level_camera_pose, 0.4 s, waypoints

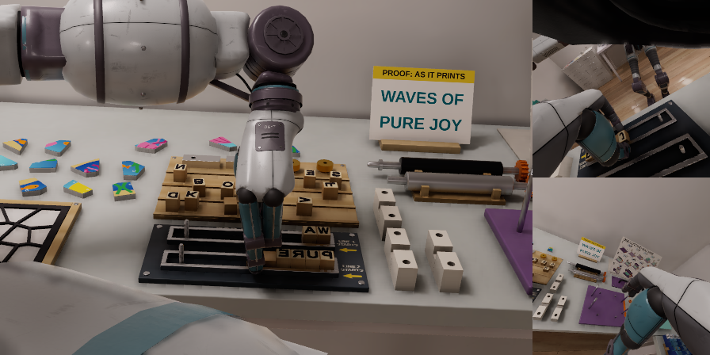R 384 189 651, 0 100 0, 37 0 93, 119, tips 21 -14 152, 30 130 154, 6 130 155. L 10 467 742, 0 100 0, -6 0 100, 13, tips 22 -36 153, 23 -83 155, 9 -55 79. Camera 502, 2 45 90, 100 -5 0
R596547413500600500537500593119t500500500i500500500m500500500 L502617436500600500494500600013t500500500i500500500m500500500

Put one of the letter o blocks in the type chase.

L502612437500600500489500599015t500503500m500502511
